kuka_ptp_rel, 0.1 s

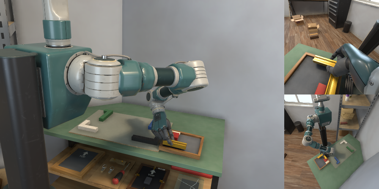R joints 86 26 -120 86 98 -105 -124, 447 -214 901, 11 -52 -85, -97 -24 2, 10, tips 15 30 124, 15 65 125, 7 45 63, -10 43 56, -22 41 51. Torso joints 760. Base. Camera -389 -577 1428, 80 50 -33, 54 -84 3

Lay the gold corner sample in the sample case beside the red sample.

PTP_REL {A1 -0.33, A2 -0.09, A3 -0.05, A4 -0.29, A5 -0.21, A6 0.21, A7 -0.10}
GRIP(0.0)
